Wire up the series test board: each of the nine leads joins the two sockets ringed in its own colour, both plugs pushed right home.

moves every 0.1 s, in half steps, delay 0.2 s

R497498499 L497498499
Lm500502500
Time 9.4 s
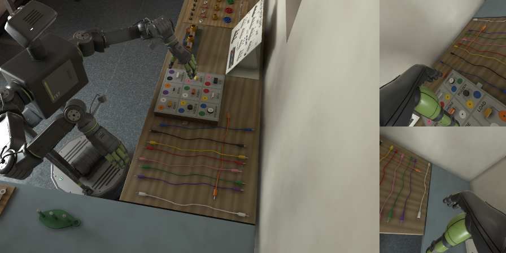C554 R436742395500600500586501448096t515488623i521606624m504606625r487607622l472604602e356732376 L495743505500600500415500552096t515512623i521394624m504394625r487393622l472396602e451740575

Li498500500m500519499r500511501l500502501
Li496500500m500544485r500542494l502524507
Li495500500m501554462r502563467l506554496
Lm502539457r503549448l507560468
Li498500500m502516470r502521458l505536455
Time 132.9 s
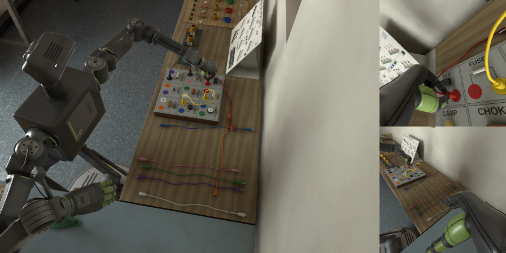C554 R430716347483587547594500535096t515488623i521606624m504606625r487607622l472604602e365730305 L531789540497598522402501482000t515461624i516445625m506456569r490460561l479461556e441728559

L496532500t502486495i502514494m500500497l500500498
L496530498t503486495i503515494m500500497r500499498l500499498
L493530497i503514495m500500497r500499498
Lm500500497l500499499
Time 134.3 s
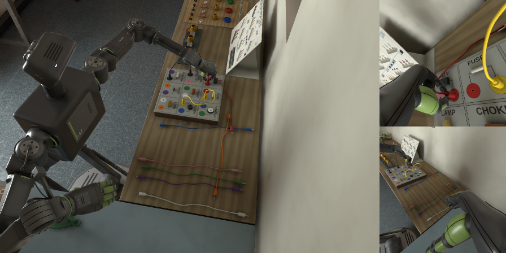C554 R430716347483587547594500535096t515488623i521606624m504606625r487607622l472604602e365730305 L531791540496598522402500482006t515468624i516438625m506455569r490460562l479461556e441729559

L501452476494502499500i499500500m500500502l501501503
L502438477489504498500i500501500r500500502
L503432472483506496500t500499500m500500499r500500502
L507434458479508497500
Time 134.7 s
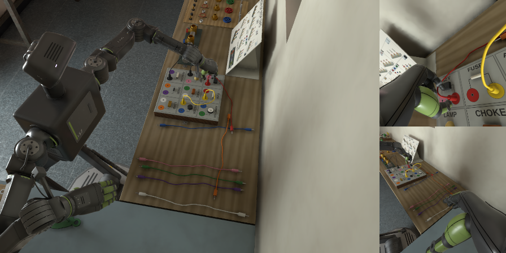C554 R430716347483587547594500535096t515488623i521606624m504606625r487607622l472604602e365730305 L532781535497598518401500484014t515474624i515433625m506457575r490460565l478461559e441728558

L512448436477508498500
L516466417478508499500
L518476408478508499500
L517482407477508498500
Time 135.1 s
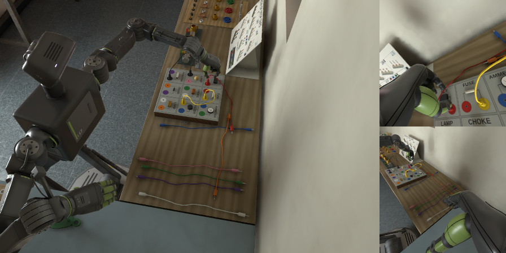C554 R430716347483587547594500535096t515488623i521606624m504606625r487607622l472604602e365730305 L535770522500600502400500490013t515473624i515433625m506457574r490460566l479461560e444727557

Re499500498 L515486412477506498500e532494480
L514490420480506498500
L513490428482506497500
L510494437484506501500
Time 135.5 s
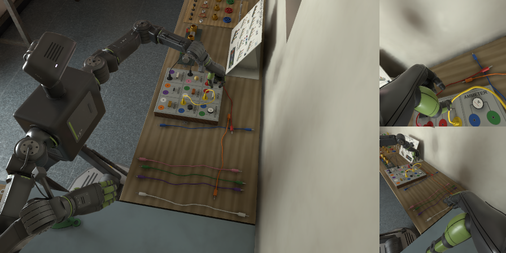C554 R430716347483586547594500535096t515488623i521606624m504606625r487607622l472604602e365730305 L538767504501599487400500495013t515473624i515433625m506457574r490460566l479461560e450727553

L509494447486504500500
L507494455487504499500
L505496466493504500500
L501496476494502499500
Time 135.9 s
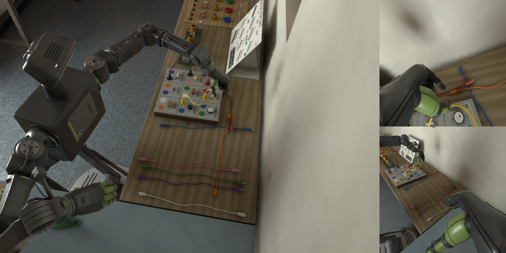C554 R430717347483586547594500535096t515488623i521606624m504606625r487607622l472604602e365730305 L542766489500597475400500499013t515473624i515433625m506457574r490460566l479461560e457727548

L500496488
hold
L498498501
hold
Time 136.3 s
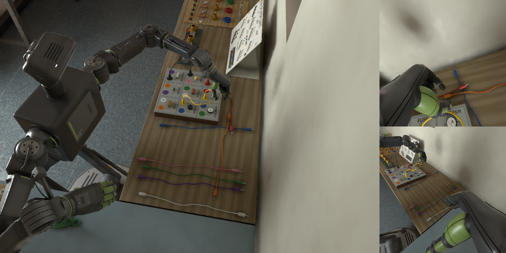C554 R430716347483587547594500535096t515488623i521606624m504606625r487607622l472604602e365730305 L542765485501596473400501500013t515473624i515433625m506457574r490460566l479461560e458727547

B500501501
B502506511
B506514528
L502502506498500501500 B508522543
B509526549
B509524545
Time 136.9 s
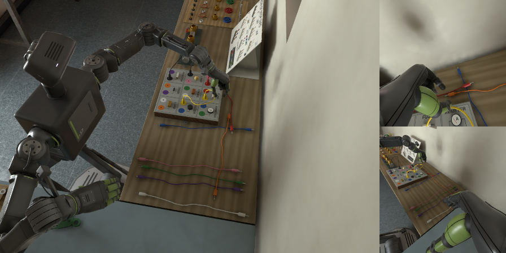C554 R434717350481586547592499538096t515488623i521606624m504606625r487607622l472604602e372730307 L541765493502596473400501496013t515473624i515433625m506457574r490460566l479461560e456727552

B506516530
hold
hold
hold
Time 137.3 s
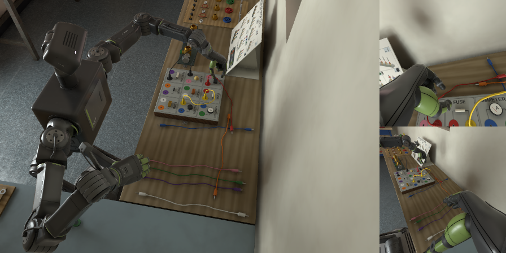C554 R454716370475587543587501550096t515488623i521606624m504606625r487607622l472604602e396730315 L541767524504596472401500483013t515473624i515433625m506457574r490460566l479461560e447727570

hold
hold
hold
hold
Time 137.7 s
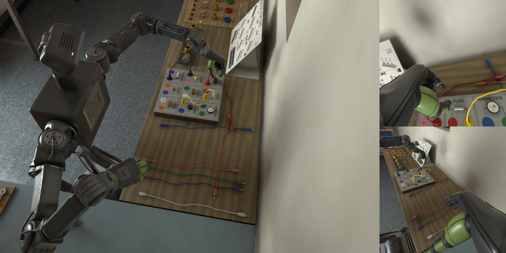C554 R452717366476586544587499549096t515488623i521606624m504606625r487607622l472604602e395730315 L539765521505596473401501484013t515473624i515433625m506457574r490460566l479461560e447727569

hold
hold
hold
L501482494497500499500
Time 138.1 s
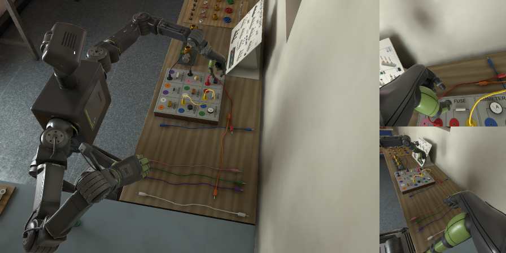C554 R453716368475587543587500550096t515488623i521606624m504606625r487607622l472604602e396730315 L540766523505596473401500483013t515473624i515433625m506457574r490460566l479461560e447727570

L506470487494502499500
L512478466492504498500
L521496447487504499500
L529512430483506499500
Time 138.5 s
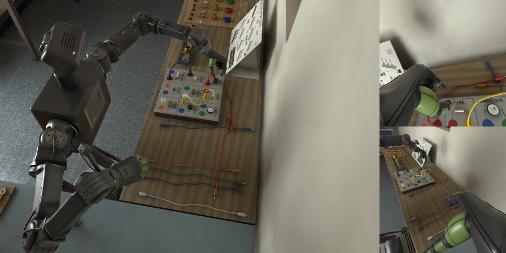C554 R453716367475587544587500550096t515488623i521606624m504606625r487607622l472604602e396730315 L541762521505595471401500484013t515473624i515433625m506457574r490460566l479461560e448727569

L531524421482506497500
L531532419479506497500
L531540419479506497500
L530552424479508497500e538528459
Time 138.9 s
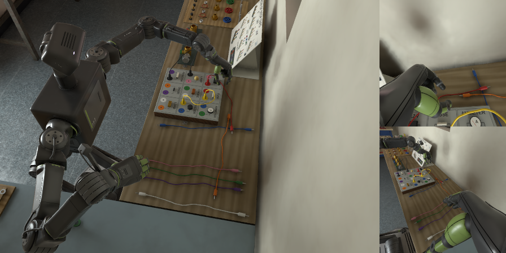C554 R453717367475586544587500550096t515488623i521606624m504606625r487607622l472604602e396730315 L547765506505591460401500488013t515473624i515433625m506457574r490460566l479461560e456729563

Re499500498 L527564431477508498500e534534460
L521572444478506499500e525538465
L514576455481506500500e517548468
L510570468483504499500e512548471
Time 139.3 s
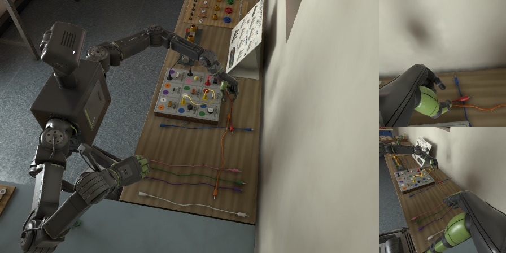C554 R453716367475586544587500550096t515488623i521606624m504606625r487607622l472604602e395729315 L555776489503583445400500494013t515473624i515433625m506457574r490460566l479461560e464735555

L506566475485504498500
L503556482487504499500
L502546489490502499500
L502536492492502498500
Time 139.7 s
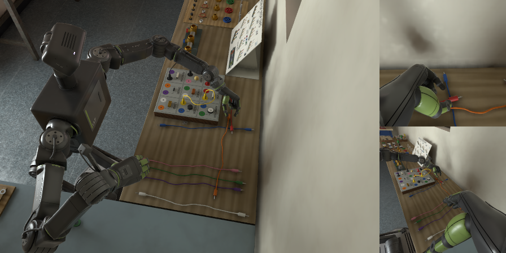C554 R453717367475586544587500550096t515488623i521606624m504606625r487607622l472604602e395730315 L558792480501575434400500498013t515473624i515433625m506457574r490460566l479461560e467746548

L500526496493502500500
L499512498
hold
hold
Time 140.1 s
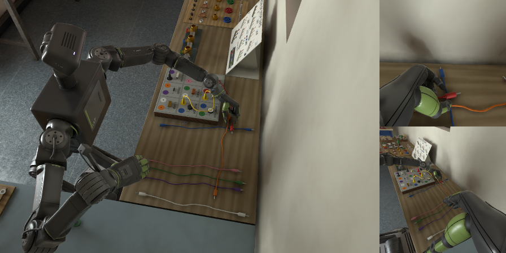C554 R453716367475586544587500550096t515488623i521606624m504606625r487607622l472604602e395730315 L559800478500571429400500500013t515473624i515433625m506457574r490460566l479461560e467753545

hold
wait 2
L499496503
hold
L498496501
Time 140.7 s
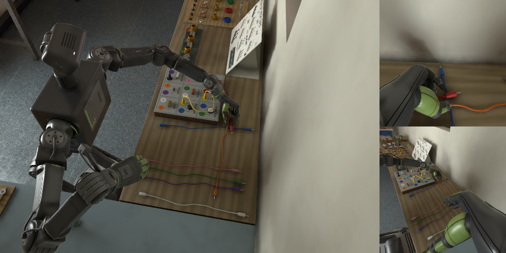C554 R453716367475586544587500550096t515488623i521606624m504606625r487607622l472604602e395730315 L559801477500571429400500500013t515473624i515433625m506457574r490460566l479461560e467754544

hold
hold
L504504491
L511512479
L512518474499502498500
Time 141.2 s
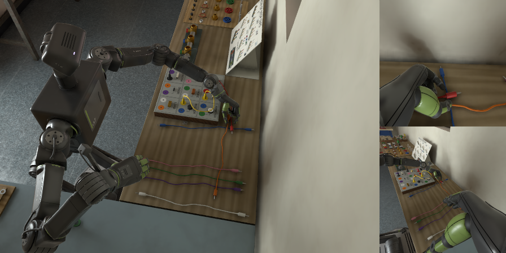C554 R453716367475586544587500550096t515488623i521606624m504606625r487607622l472604602e395730315 L559801477500571429400500500013t515473624i515433625m506457574r490460566l479461560e467754543

L510522475
L506520484
L503514493
hold
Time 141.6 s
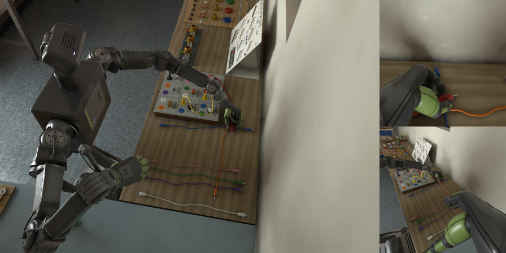C554 R453717367475586544587500550096t515488623i521606624m504606625r487607622l472604602e395730315 L562805472499570429400501502013t515473624i515433625m506457574r490460566l479461560e470757537

hold
hold
Lt499501500
L497502499t499495500i500504500
L493502500
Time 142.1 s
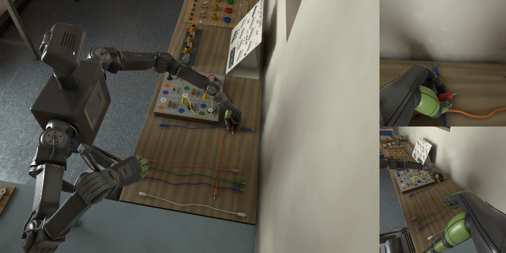C554 R453716367475587544587500550096t515488623i521606624m504606625r487607622l472604602e395730315 L562806472500570429400501501013t516473624i515433625m506457574r490460566l479461560e470758536

L489502498i500505500
L490502499t499495500i500505500
L491502501t499496500i500505500
L491502501t499496500i501505500
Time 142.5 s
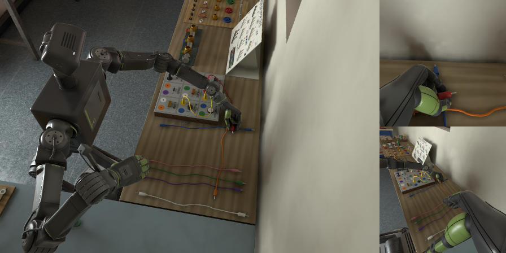C554 R453716367475586544587500550096t515488623i521606624m504606625r487607622l472604602e395730315 L561806471500570429400501501007t516468624i515436625m506457574r490460566l479461560e470758537

Lt499499500i500502500
Lt499495498i501507498m500500499r500500499
Lt500490497i502512496m500500497r500500497l501499498
L497498502t500487496i502514495l501500497
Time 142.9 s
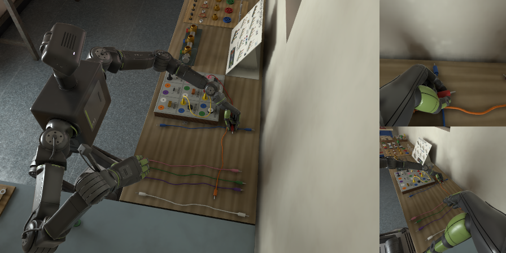C554 R453717367475586544587500550096t515488623i521606624m504606625r487607622l472604602e395730315 L560806471500570429400501501002t516465625i516439626m506457574r490460566l479461560e469758538

L498494501i502513496m500500497r500500497l501500497
L498488501t500490497i502511497m500500497r500500497l501500497
L498482501t500493498i501507498m500500497r500500497
L498476501t500495498i501506498m500500497r500500497l500500498e504482507
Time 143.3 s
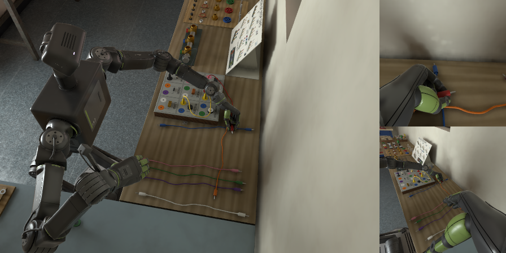C554 R453717367475586544587500550096t515488623i521606624m504606625r487607622l472604602e395730315 L560806471500570429400501501000t516464624i516441626m507457571r490460563l479461557e469757538

L498474501m500500497r500499498l500499499
L499480503t500494498m500499498
hold
hold
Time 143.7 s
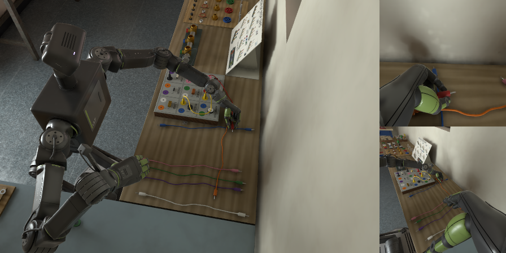C554 R453716367475586544587500550096t515488623i521606624m504606625r487607622l472604602e395730315 L560802471500570429400501501002t515465624i516441626m507456567r490460560l479461554e470754540

hold
hold
hold
hold
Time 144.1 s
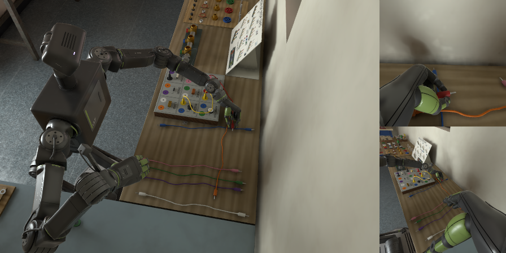C554 R453716367475586544587500550096t515488623i521606624m504606625r487607622l472604602e395730315 L560801471500570429400501501002t515465624i516441626m507456567r490459559l479460554e470754540

hold
L497480502504504500500t501492498i500507498
L496460505509508499500t502491498i501508498m500500499r500499499l500499499
L495444508518514498500t501490497i501509497m500500498r500499498
L493438511527520497500t501491498l500499498
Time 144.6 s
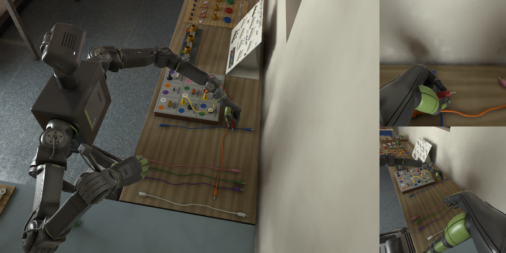C554 R453717367475586544587500550096t515488623i521606624m504606625r487607622l472604602e395730315 L560799471498572431400501503002t515465624i516441626m507456566r490459559l479460554e470753540

L491436515528524496500t501490497m500500498
L487440520527524495500t501491498r500499499
L484446527526524493500i501508498
L480452532528524492500t501490497i501509497
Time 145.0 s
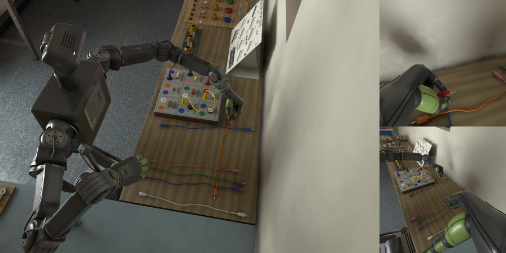C554 R453716367475586544587500550096t515488623i521606624m504606625r487607622l472604602e395730315 L558786474491584446402501519002t515465625i516441625m507455564r490458557l478459552e472744542

L476456537527524490500t501491497i501508497r499500499e496464517
L475458539526524488500t501490497i502510497e491464523
L475462542526524488500t501489496i502511496l500500499
L472466541525524487500t501491498i502509498
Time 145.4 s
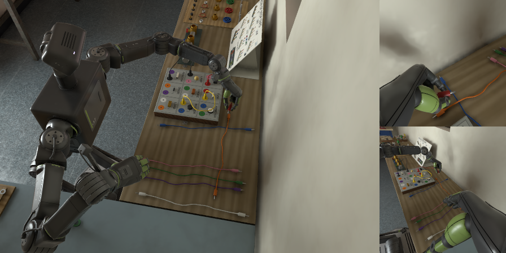C554 R453716367475586544587500550096t515488623i521606624m504606625r487607622l472604602e395729315 L554777482489594467407502536001t515464625i516441625m507455564r490457557l478459552e471736545

L472464541524524485500t501491497i501510497
L471468544524524485500i501509497
L469468545521524484500t501489497i501510497
L469470545520524483500t501491497i501508497
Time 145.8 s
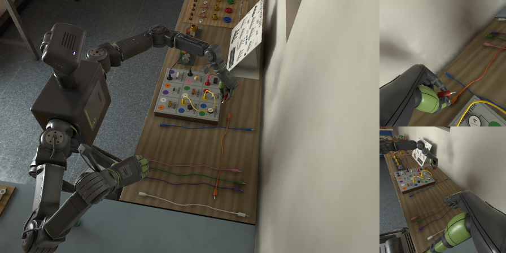C554 R453716367475586544587500550096t515488623i521606624m504606625r487607622l472604602e395730315 L548770492495599487415503553001t515464625i516441626m507455564r490458556l478459551e468731551

L469474545522524482500
L468478546520524480500
L467482549518522479500
L467488549518522479500
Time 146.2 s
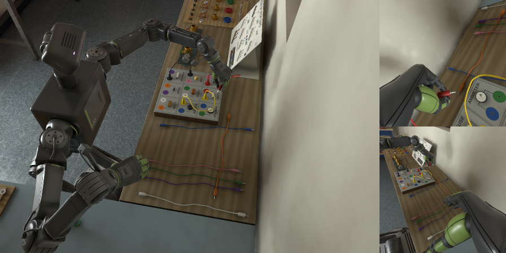C554 R453716367475586544587500550096t515488623i521606624m504606625r487607622l472604602e395730315 L542764503508600504427503568001t515464624i516441625m507455564r490458556l478459551e461728559

L467498549517524478500
L467510549514524477500
L469524548514524477500
L471534544513524475500
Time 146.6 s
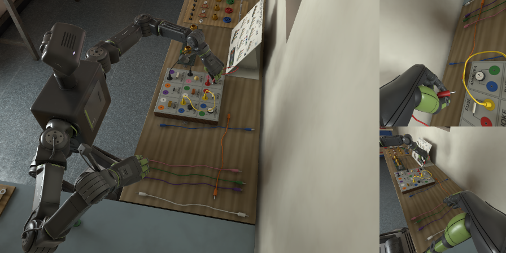C554 R453716367475586544587500550096t515488623i521606624m504606625r487607622l472604602e395730315 L535763515529595514443505582001t515464624i516441625m507455564r489458556l478459551e447728570

L473542536511524476500
L476548529510524475500
L482552523509524473500
L484556520507526474500
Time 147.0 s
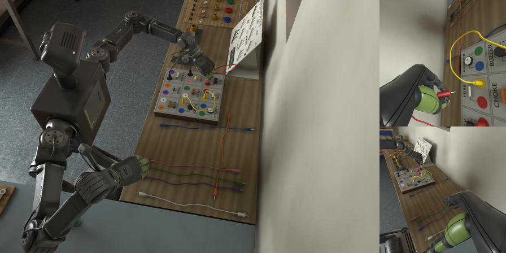C554 R453716368475586544587500550096t515488623i521606624m504606625r487607622l472604602e395730315 L530771523546587516457506590001t515464624i516441625m507455564r489458556l478459551e437729575

L486554516506524475500
L489550512504522476500
L491540508504518481500
L495530508503512486500
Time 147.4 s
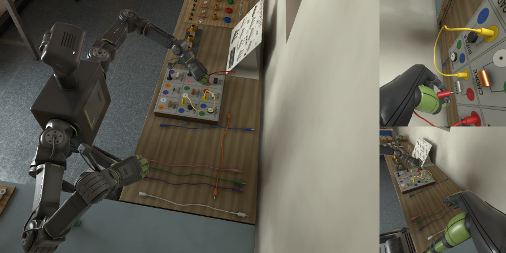C554 R453716367475587544587500550096t515488623i521606624m504606625r487607622l472604602e395730315 L528783526565576511476507597001t515464624i516441625m507455564r489458556l478459551e429729578

L498514504502506492500
L498502501
hold
hold
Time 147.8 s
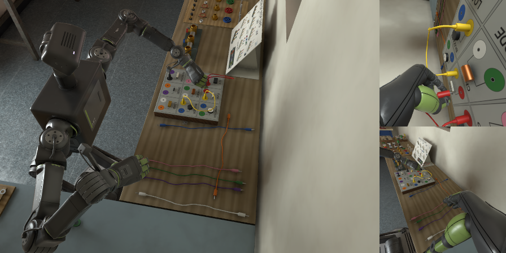C554 R453716368475587544587500550096t515488623i521606624m504606625r487607622l472604602e396730315 L527788527572569507483507598001t515464624i516441625m507455564r489458556l478459551e427730578

hold
hold
L500502500501500497500t500492498i501508498l501500501
L504510500501500490500r500500501
L504516500501500487500t500493498i501507498m500500501
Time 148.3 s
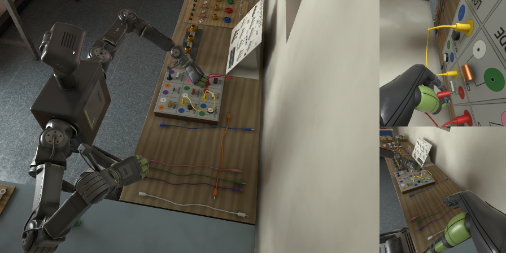C554 R453716367475587544587500550096t515488623i521606624m504606625r487607622l472604602e395730315 L527788527572569507483507598001t515464624i516441625m507455564r489458556l478459551e427730578

L503516501502500489500l500500501
Lr500500501
Lm500500501
L497500499l501501501
